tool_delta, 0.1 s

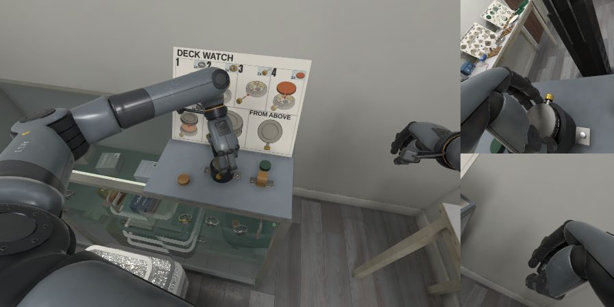R 398 410 340, 8 98 21, 29 -22 93, 8, tips 17 34 123, 25 59 124, 6 59 125, -14 59 121. L -25 530 412, 1 100 -3, -44 3 90, 52, tips 17 -9 124, 26 -77 125, 6 -79 125, -13 -42 57. Base. Head 22 50. Camera 591, 0 77 64, 100 0 0

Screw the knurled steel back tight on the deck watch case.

R500500500500500500501t500500500i500500500r500500500 L499500500500500496502t500500500i500499500m500499500r500501501 B500500500
